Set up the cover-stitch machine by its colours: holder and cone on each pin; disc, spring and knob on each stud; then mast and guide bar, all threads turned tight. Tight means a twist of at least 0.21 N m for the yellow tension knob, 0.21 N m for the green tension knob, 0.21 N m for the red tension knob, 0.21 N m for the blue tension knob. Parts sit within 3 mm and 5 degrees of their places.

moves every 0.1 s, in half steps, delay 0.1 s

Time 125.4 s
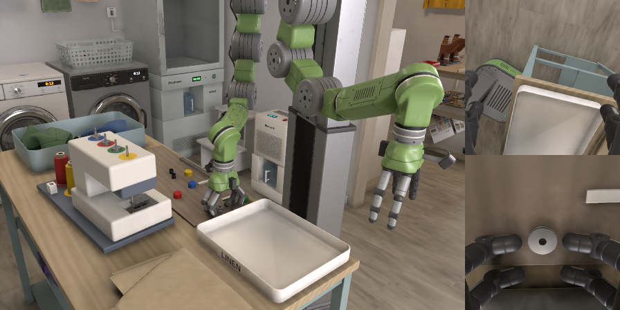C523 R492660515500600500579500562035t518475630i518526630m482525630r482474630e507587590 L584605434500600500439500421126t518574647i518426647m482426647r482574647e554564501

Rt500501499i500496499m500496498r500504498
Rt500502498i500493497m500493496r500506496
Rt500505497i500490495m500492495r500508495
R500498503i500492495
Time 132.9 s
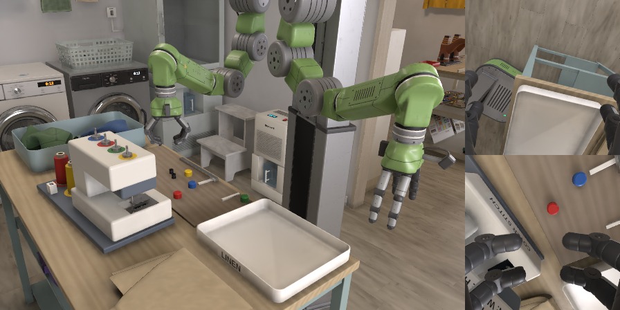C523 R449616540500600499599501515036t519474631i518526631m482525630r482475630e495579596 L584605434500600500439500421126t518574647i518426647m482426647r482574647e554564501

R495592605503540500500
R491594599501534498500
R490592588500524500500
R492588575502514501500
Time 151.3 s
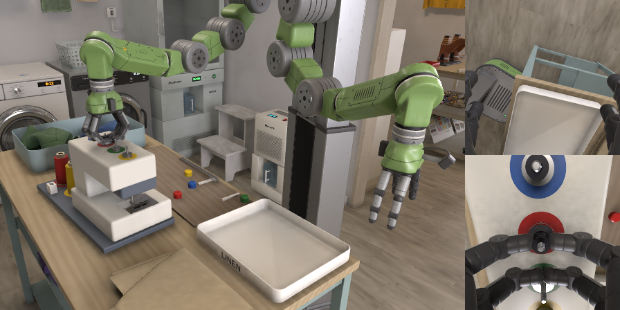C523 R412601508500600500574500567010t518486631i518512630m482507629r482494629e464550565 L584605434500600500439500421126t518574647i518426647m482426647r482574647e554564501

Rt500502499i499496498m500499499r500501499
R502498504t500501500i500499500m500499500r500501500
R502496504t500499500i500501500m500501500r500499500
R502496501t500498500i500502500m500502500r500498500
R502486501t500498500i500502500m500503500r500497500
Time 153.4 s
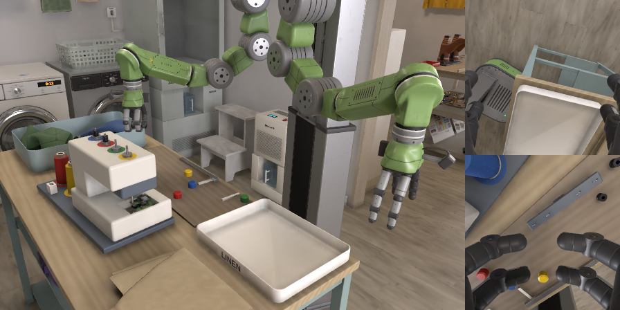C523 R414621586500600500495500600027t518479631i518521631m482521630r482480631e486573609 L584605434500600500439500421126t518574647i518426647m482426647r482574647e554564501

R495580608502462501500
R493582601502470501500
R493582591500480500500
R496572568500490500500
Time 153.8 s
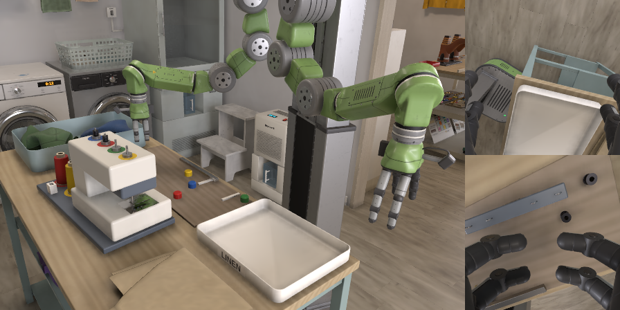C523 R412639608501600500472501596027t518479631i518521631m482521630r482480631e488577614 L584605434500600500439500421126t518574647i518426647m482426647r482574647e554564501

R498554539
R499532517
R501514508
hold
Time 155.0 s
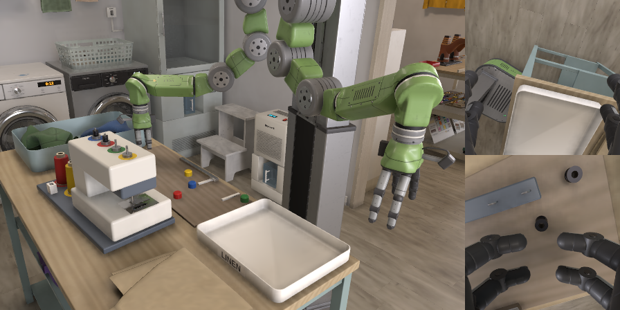C523 R411648614500600500471500596027t518479631i518521631m482521630r482480631e487576616 L584605434500600500439500421126t518574647i518426647m482426647r482574647e554564501

hold
hold
R500500500
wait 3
R502516501
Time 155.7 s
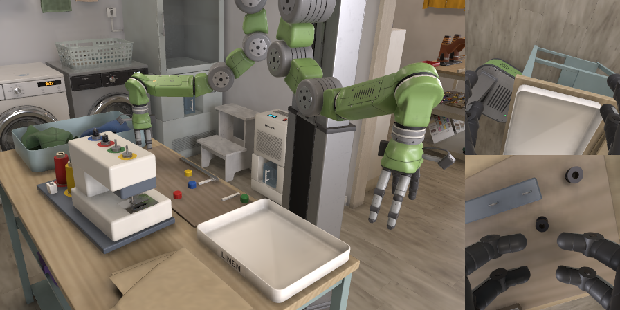C523 R411648613501600500471500596027t518479631i518521631m482521630r482480631e487576616 L584605434500600500439500421126t518574647i518426647m482426647r482574647e554564501

R502532501
R502540501
R502542501
R500532503
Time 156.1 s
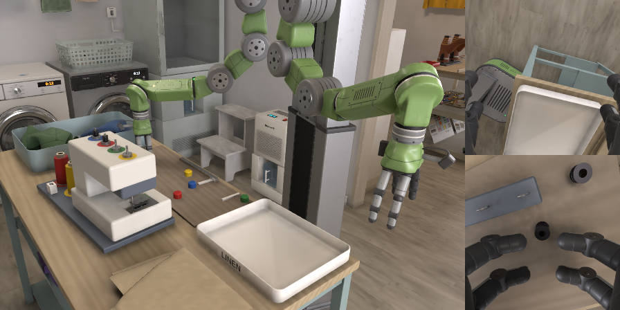C523 R411656613501600500471500596027t518479631i518521631m482521630r482480631e486578616 L584605434500600500439500421126t518574647i518426647m482426647r482574647e554564501

R502522501
R500510500
hold
hold
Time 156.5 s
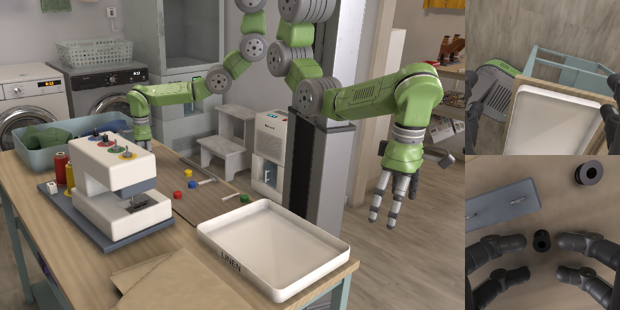C523 R411659613501600500471500596027t518479631i518521631m482521630r482480631e485578616 L584605434500600500439500421126t518574647i518426647m482426647r482574647e554564501

Rt500504500i500497500m500497500r500503500
Rt500506500i500491500m500492500r500505500
Ri500495500m500495500r500505500
Rt500503500i500494500m500495500r500505500
Rt500502500i500495500m500496500r500505500
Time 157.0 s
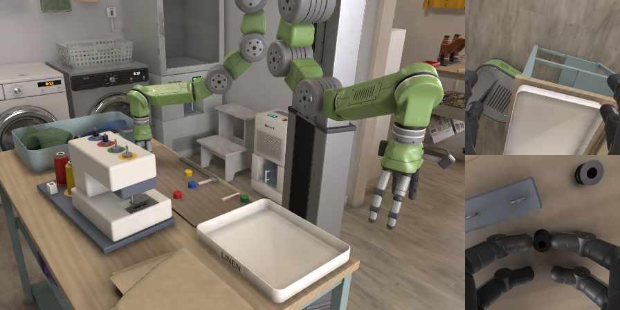C523 R411659613501600500471500596014t518484631i518515631m482515630r482485631e486578616 L584605434500600500439500421126t518574647i518426647m482426647r482574647e554564501

Rt500503500m500496500r500504500
Rt500500499i500497498m500498499r500502499
Rt500504496i500491494m500493495r500507495
Rt500508494i500486491m500488492r500512492
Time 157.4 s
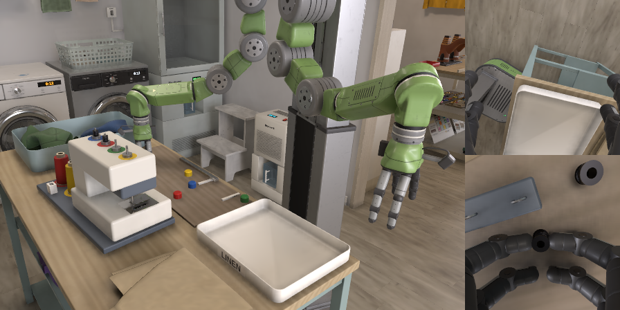C523 R411659613501600500471500596011t518485630i518512630m482510629r482490629e486578616 L584605434500600500439500421126t518574647i518426647m482426647r482574647e554564501

Rt500510494i500485491m500488492r500512492
R502496501t500511494i500484491m500490495r500510495
R502484501t500511495
R501466498
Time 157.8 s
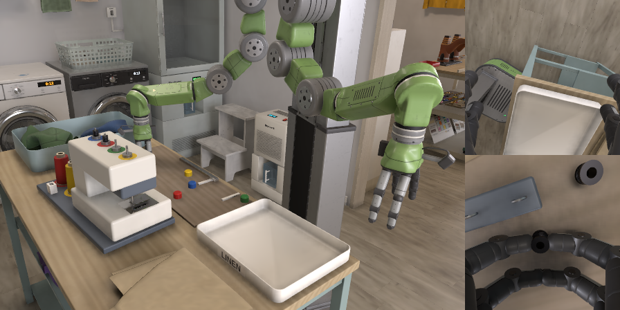C523 R411658613501600500471500596009t518486630i518512630m482505626r482494627e486578616 L584605434500600500439500421126t518574647i518426647m482426647r482574647e554564501

R504442485502502501500i500484491m500491496r500509495
R509422469500506500500t500508496i500486493m500493497r500507497
R512410446500512500500t500507497i500488494m500495498r500506498
R516406424500520500500t500506497i500489495m500497499r500504498
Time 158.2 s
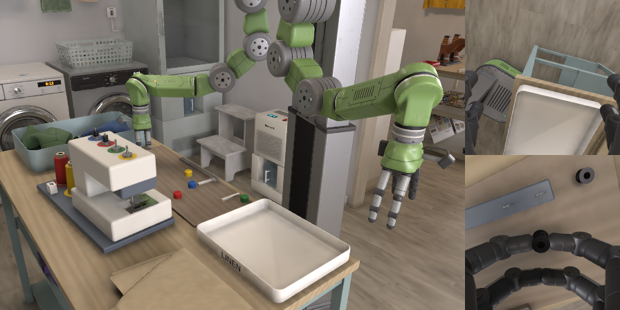C523 R412645608500600500474500597009t518486630i518512631m482505627r482494628e488577615 L584605434500600500439500421126t518574647i518426647m482426647r482574647e554564501

R517408409498528499500t501505498i500491496m500499500r500502499
R519414401498536499500t501504498i500493496m500499500r500501499
R518420395500540497500t500503498i500494497m500501500r500500499
R518424392500540497500i500495497m500501500r500499500
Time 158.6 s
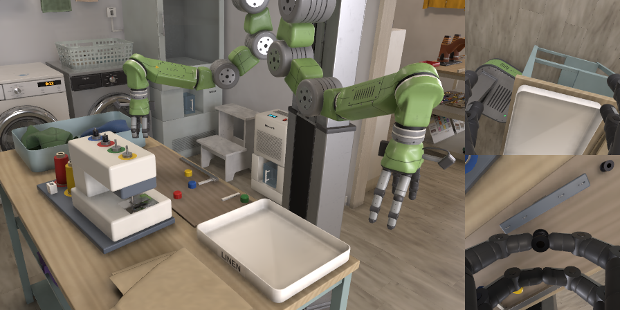C523 R416625588499600501496499600010t519486631i518512631m482506628r482493628e490573611 L584605434500600500439500421126t518574647i518426647m482426647r482574647e554564501

R518428389498542499500t500503498
R513432389498542499500t500504498i500493497m500499500r500502500
R513438386498540499500t500506497i500491495m500497498r500504498
R510440383498540499500i500490495m500496498
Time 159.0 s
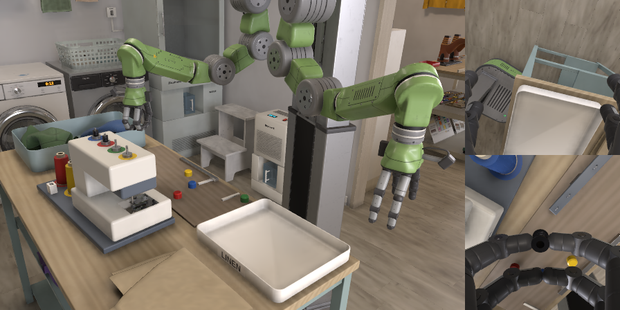C523 R420608560500600501531499595010t518485631i518512631m482507628r482493628e483565599 L584605434500600500439500421126t518574647i518426647m482426647r482574647e554564501

R508444382498542499500i500491495
R507448381497540500500m500497499
R505452380497538500500t500505497i500492496m500498499r500502499
R502454380499538502500
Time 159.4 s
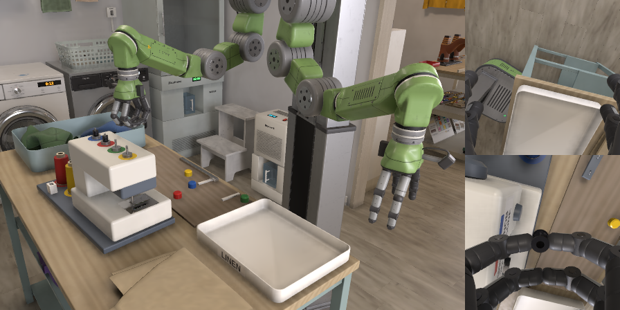C523 R421599537500600501555499583010t518486631i518512631m482506628r482493628e477560587 L584605434500600500439500421126t518574647i518426647m482426647r482574647e554564501

R502458380499532502500i500493496m500499499
R502464380497524500500t500504498r500501499
R500478389497516500500
R501490404497508500500
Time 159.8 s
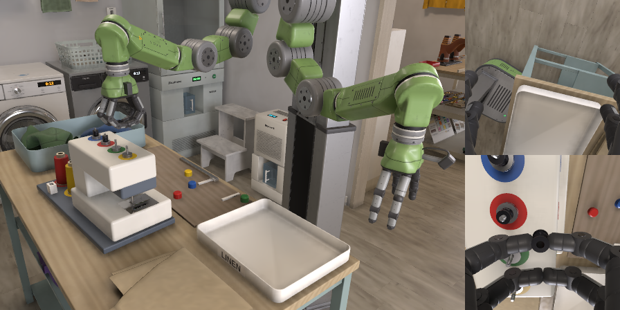C523 R422590510500600501572499569010t518486631i518512631m482507628r482493628e470549569 L584605434500600500439500421126t518574647i518426647m482426647r482574647e554564501

R502506436t500505497i500492496m500498499r500502499
R500518467t500506497m500497499r500503499
R499518492i500491496
hold
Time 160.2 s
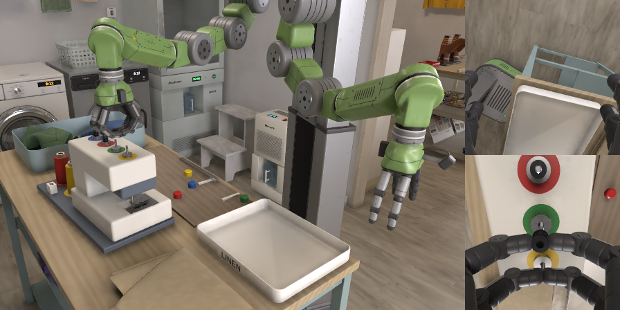C523 R422593497501600501574499567010t518486630i518512631m482506628r482493628e468543558 L584605434500600500439500421126t518574647i518426647m482426647r482574647e554564501

hold
hold
R502506504t500504498i500493496m500499499r500501499
R503514502
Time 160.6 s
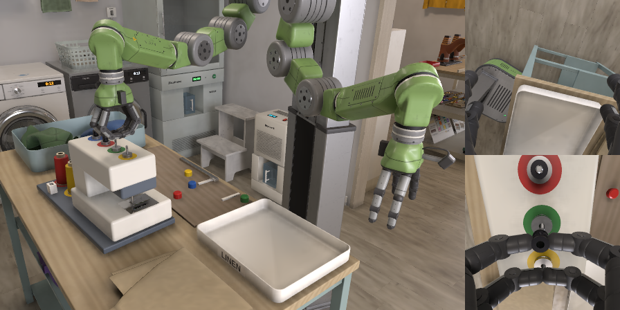C523 R422593497500600500574500568010t518486631i518512631m482506628r482493628e468543558 L584605434500600500439500421126t518574647i518426647m482426647r482574647e554564501

R502516504
R502512504
R502508504
Rt500506498i500491496m500497499r500503499
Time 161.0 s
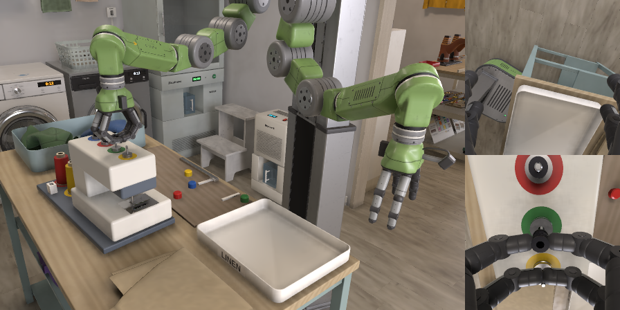C523 R422596497500600500574500568010t518486631i518512631m482506628r482493628e468545558 L584605434500600500439500421126t518574647i518426647m482426647r482574647e554564501

R502498504
Rt500506497
Rt500505497i500492496m500498499r500502499
Rt500504497i500493496m500499499r500501499
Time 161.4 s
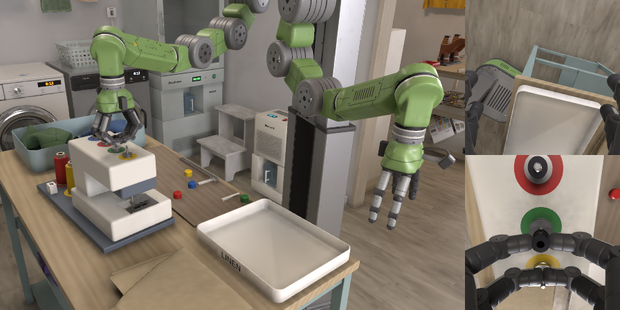C523 R422597497500600500574500568010t518486631i518512631m482506628r482493628e468545559 L584605434500600500439500421126t518574647i518426647m482426647r482574647e554564501

Rt500503498i500494497m500500499
Rm500501500r500499500
R502498504t500504498m500499500r500501500
Rt500505497i500492496m500497499r500502499
Rt500506497i500491495r500503498
R502498504
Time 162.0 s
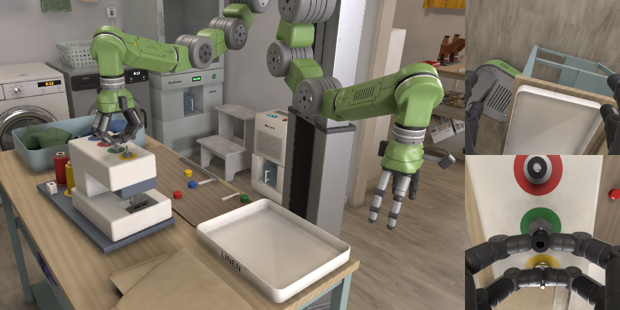C523 R422596497500600500574500568010t518486631i518512631m482506628r482493628e468545559 L584605434500600500439500421126t518574647i518426647m482426647r482574647e554564501

Rt500505498i500492496
R502504504r500502499
R502516504
R502522504
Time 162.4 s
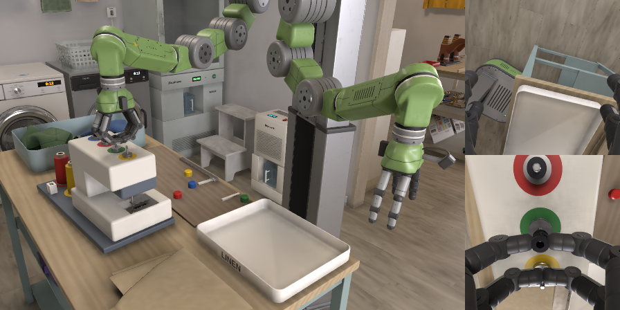C523 R422597498500600500574500568010t518486631i518512631m482506628r482493628e468546559 L584605434500600500439500421126t518574647i518426647m482426647r482574647e554564501

R502520501i500493496m500499499
R502512501
Ri500493497r500501500
Rm500498499r500502499
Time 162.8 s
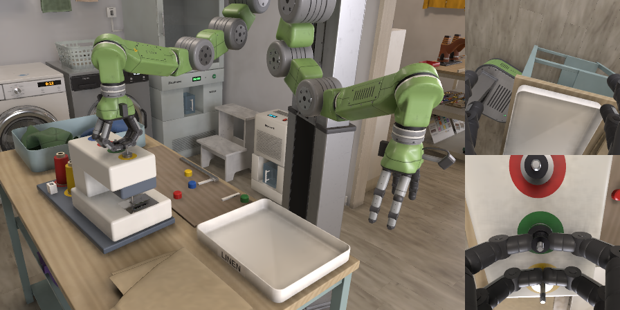C523 R422601497500600500574500568010t518486631i518512630m482507628r482493628e468547559 L584605434500600500439500421126t518574647i518426647m482426647r482574647e554564501

R502500504t500506497i500491496m500497499r500503499
hold
Rt500503498i500495498m500499499r500501499
R502498504t500500501i500499500m500501500r500499500
Rt500499500i500501500
R502496504t500498500i500502500m500502500r500498500
R502486504t500498500i500502500m500503500r500497500
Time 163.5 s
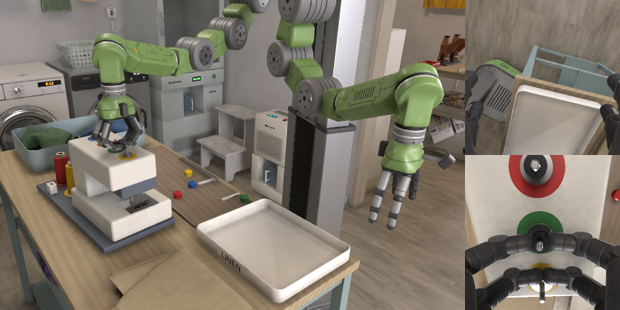C523 R422601498500600500574500568013t518484631i518513631m482507628r482492628e468547559 L584605434500600500439500421126t518574647i518426647m482426647r482574647e554564501

R500466503t500497500i500503500m500503500r500497500
R498454516500502500500t500493499i500507499m500510501r500490501
R494452541500506500500t500496500i500507500m500510502r500490502
R486464573500518500500i500505500m500509502r500492502
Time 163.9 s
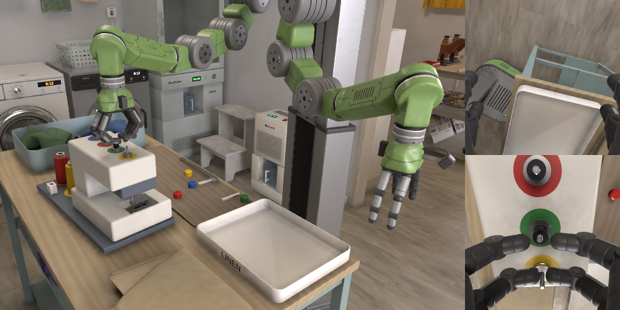C523 R422594500500600500574500567023t518479631i518518630m482514629r482486629e468546561 L584605433500600500439500421126t518574647i518426647m482426647r482574647e554564501

R477482604500532500500
R473502623500550500500r500498501
R470516626501570498500
R470526623501584498500r500499500
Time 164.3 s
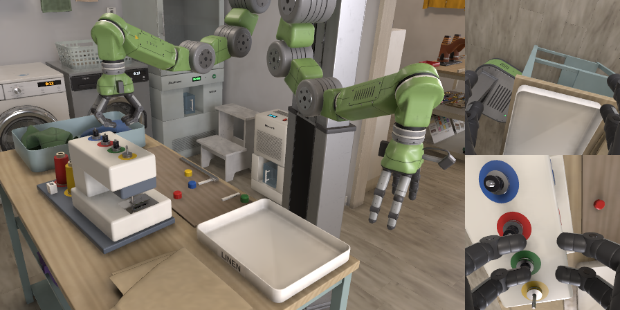C523 R416591522499600499591501542027t518478631i518521631m482520630r482480631e469555576 L584605434500600500439500421126t518574647i518426647m482426647r482574647e554564501

R472532615501590498500
R472538610503592500500
R474542609503592500500
R473544606501590498500
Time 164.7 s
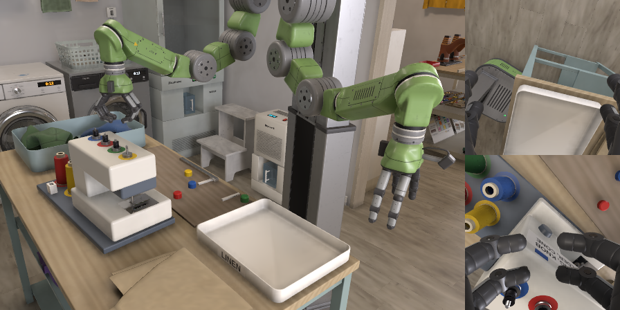C523 R410597543499600499599500484027t518478631i518521631m482521630r482479631e469562586 L584605434500600500439500421126t518574647i518426647m482426647r482574647e554564501

R473548606501590498500
R474552602501590498500
R473554600500592500500
R472556598502592501500
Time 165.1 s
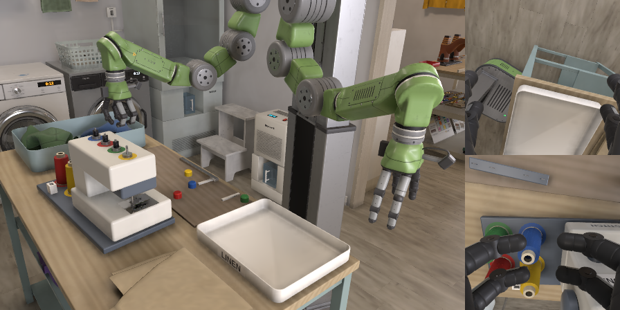C523 R403610568500600499559499419027t518478631i518521631m482521630r482479631e470574599 L584605434500600500439500421126t518574647i518426647m482426647r482574647e554564501

R473556596502590501500
R473558596500590500500
R473560596500590500500
R474566599502586501500
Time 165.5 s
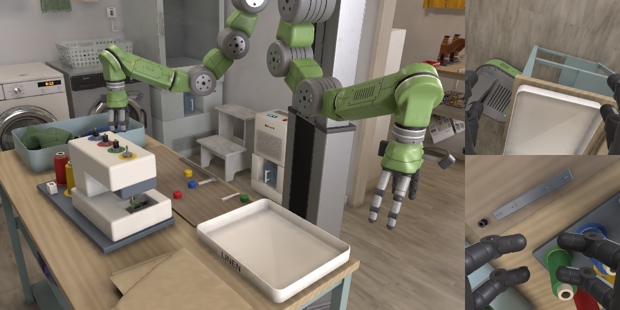C523 R397623589501600499495499400027t518478631i518521631m482521630r482479631e469578608 L584605434500600500439500421126t518574647i518426647m482426647r482574647e554564501

R473570603502580501500
R473572600502564501500
R473572593500544503500
R481562574500526503500
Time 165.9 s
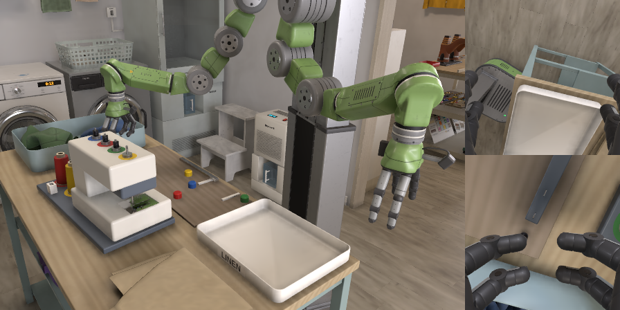C523 R390638611501600500444500417027t518478631i518521631m482521630r482479631e466578615 L584605434500600500439500421126t518574647i518426647m482426647r482574647e554564501

R489548547500512503500
R494530524502504501500
R498512509
hold
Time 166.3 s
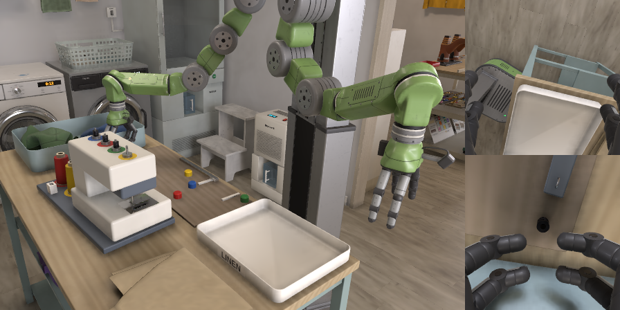C523 R388648620501600500436500423027t518478631i518521631m482521630r482479631e464576618 L584605434500600500439500421126t518574647i518426647m482426647r482574647e554564501

hold
hold
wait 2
R501500498
hold
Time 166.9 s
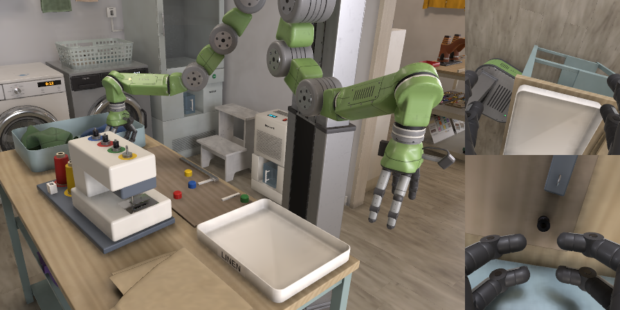C523 R388648620500600500437500423027t518478631i518521631m482521630r482479631e464576618 L584605434500600500439500421126t518574647i518426647m482426647r482574647e554564501

hold
hold
R502514501
R502530501
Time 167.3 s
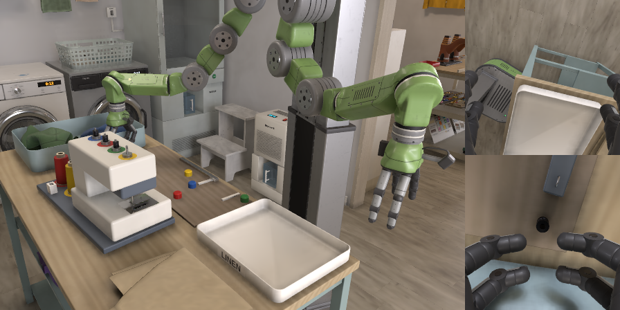C523 R388649619500600500437500423027t518478631i518521631m482521630r482479631e464576618 L584605434500600500439500421126t518574647i518426647m482426647r482574647e554564501

R502540501
R503542500
R500532500
R502520501
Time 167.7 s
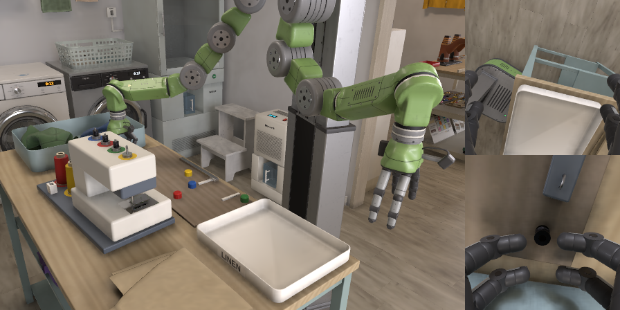C523 R387658619501600500437501423027t518478631i518521631m482521630r482479631e462575618 L583605434500600500439500421126t518574647i518426647m482426647r482574647e554564501

R502510501
R502502501
hold
hold
Rt500504499i500497500m500498500r500503500
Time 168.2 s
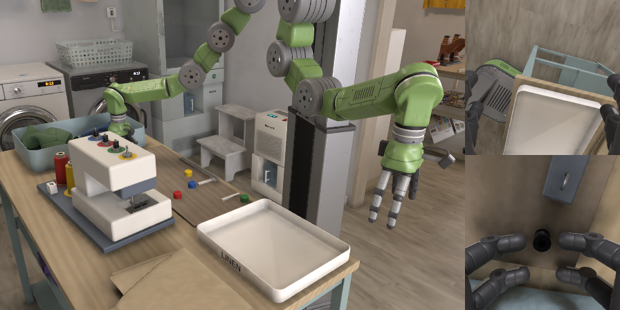C523 R388659619500600500437500423027t518478631i518521631m482521630r482479631e461575618 L584605434500600500439500421126t518574647i518426647m482426647r482574647e554564501

Rt500509499i500491500m500492500r500508500
Rt500501499i500498499m500498499r500502499
Rt500503498i500494497m500494497r500506497
Rt500502500i500496500m500497500r500504500
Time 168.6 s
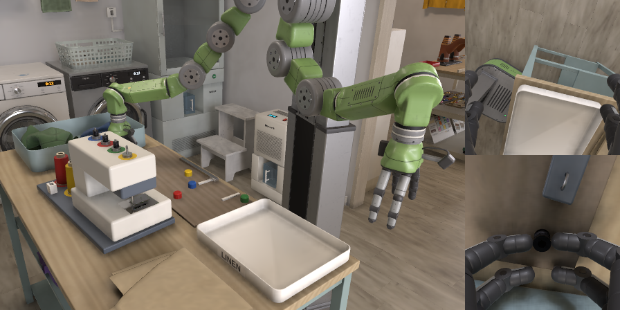C523 R388659619500600500437500423017t518483630i518516630m482516629r482484629e461575618 L584605434500600500439500421126t518574647i518426647m482426647r482574647e554564501

hold
Rt500498501i500502501m500497502r500503502
Rt500501499i500497498m500498499r500502499
Rt500506497i500490494m500492495r500508495
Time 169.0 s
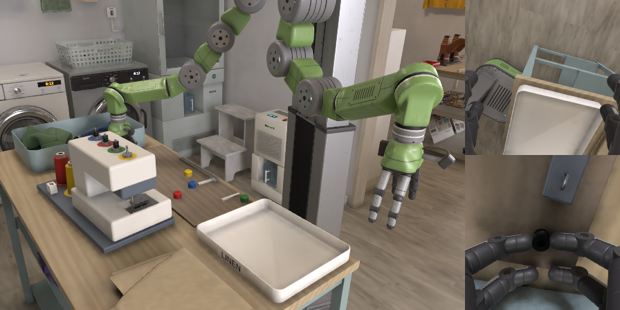C523 R388659619500600500437500423014t518484630i518514630m482512630r482489630e461575618 L584605434500600500439500421126t518574647i518426647m482426647r482574647e554564501

Rt500511494i500483491m500486491r500514491
R502496501t500511495
R503484500i500484492m500491496r500509495
R504466495
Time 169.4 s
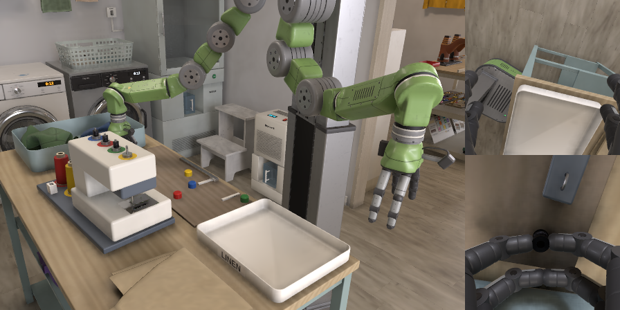C523 R388658619500600500437500423010t518486630i518512630m482506626r482494626e462575618 L583605434500600500439500421126t518574647i518426647m482426647r482574647e554564501

R510444475500494500500
R520428452500488500500i500485492m500493497r500508496
R527416430500476500500t501509495i500487493m500494498r500507497
R533412412498462499500t501508496i500488494m500496498r500505498
